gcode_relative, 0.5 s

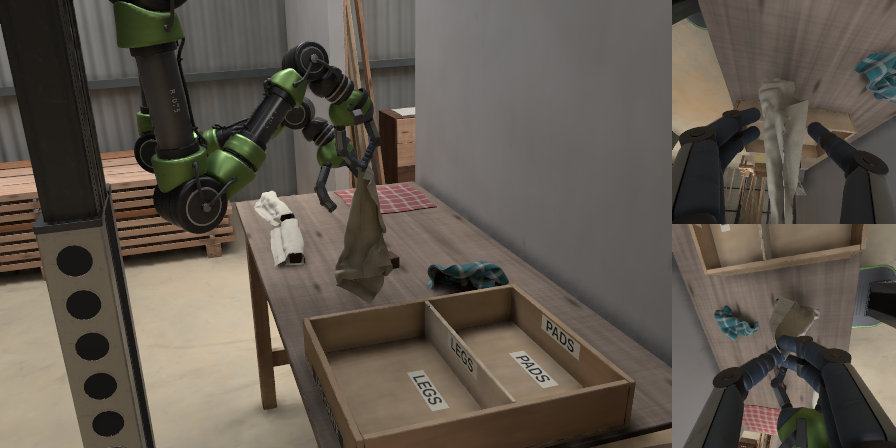R 458 -91 353, 17 0 -99, -99 2 -17, 0, tips 0 -4 144, 12 2 144, -12 2 145. L 447 7 239, 3 -50 -87, 100 6 0, 52, tips 0 35 145, 12 -34 147, -12 -34 147. Base. Camera 96 -1283 685, 23 91 -35, 96 -26 -4

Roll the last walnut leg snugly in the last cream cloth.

T2 G91 G1 X-0.4 Y-18.0 Z-15.9 A0.0 B0.0 C0.0 S32.7
T2 M100 (thumb) 0.0 -4.2 -0.9
T2 M100 (index) 0.0 2.9 -0.9
T2 M100 (middle) 0.0 4.1 -1.1
